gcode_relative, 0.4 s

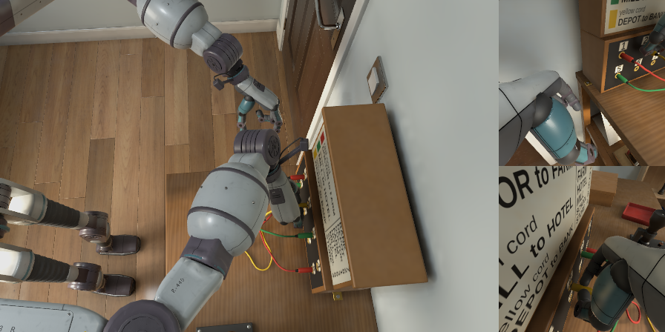R 791 60 119, 40 16 -90, 9 -99 -14, 0, tips 23 42 133, 27 69 136, 9 56 79. L 683 310 74, -3 -46 -89, -100 7 0, 47, tips 22 -12 153, 21 -104 154, 9 -54 93. Base. Camera 649 -205 1078, 1 37 -93, 100 3 2

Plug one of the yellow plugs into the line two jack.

T1 G91 G1 X8.2 Y0.9 Z-0.1
T2 G91 G1 X0.0 Y0.0 Z0.0 A0.0 B0.0 C0.0 S46.6
